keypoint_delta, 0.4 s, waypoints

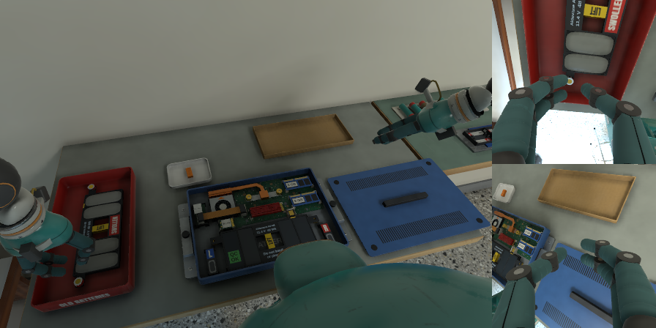R 328 455 481, -56 78 29, 72 28 64, 18, tips 0 -18 145, 12 17 147, -12 17 147. L -310 513 205, -1 100 0, 96 0 29, 17, tips 0 18 145, 12 -16 147, -12 -17 147. Base. Camera 592, 1 76 65, 100 -2 0

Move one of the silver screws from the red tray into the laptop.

R510499506492494499497497506t500500500i500501500m500500500 L497506489507499489494500509t500500499i500499500m500499500
